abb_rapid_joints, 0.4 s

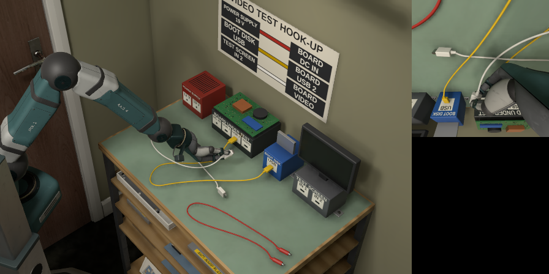R joints 54 29 115 -15 -153, 407 -527 76, 34 -94 -9, 30 20 -93, 0, tips 15 35 124, 17 56 125, 7 45 63. Torso joints 571. Base. Camera -802 -910 1382, 67 25 -70, 34 -94 0
MoveAbsJ [54.0,29.0,115.1,-14.8,-153.1], vmax, fine, tool0;
g_MoveTo 0.4;
Set_thumb [15.0,35.1,123.9];
Set_index [16.8,55.8,125.3];
Set_middle [6.7,45.1,62.7];
Set_torso [571.3];
Set_base [0.0,0.0,0.0];

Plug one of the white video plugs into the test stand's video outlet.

MoveAbsJ [52.2,35.1,107.5,-10.1,-171.2], vmax, fine, tool0;
g_MoveTo 0.5;
Set_thumb [17.5,48.1,119.9];
Set_index [18.3,44.4,120.3];
Set_middle [6.7,45.1,62.5];
Set_base [0.1,0.0,0.0];
